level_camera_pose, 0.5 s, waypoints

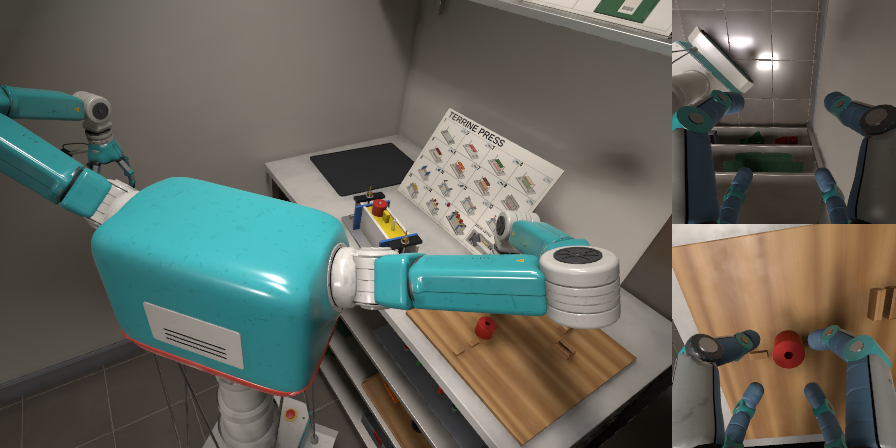R 406 712 649, -1 100 1, 93 1 -38, 58, tips 0 -35 123, 35 0 123, 0 36 123, -35 0 123. L -575 642 951, 0 100 0, -97 0 25, 89, tips 0 51 123, 51 0 123, 0 -51 123, -51 0 123. Base. Camera 831, 4 62 78, 100 -6 0
R601678412499600501593501462058t500500500i500500500m500500500r500500500 L356661488500600500403500525089t500500500i500500500m500500500r500500500 B500500500

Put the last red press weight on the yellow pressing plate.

R606689406500600500593500462058 L356660488500600500403500525090i501500500
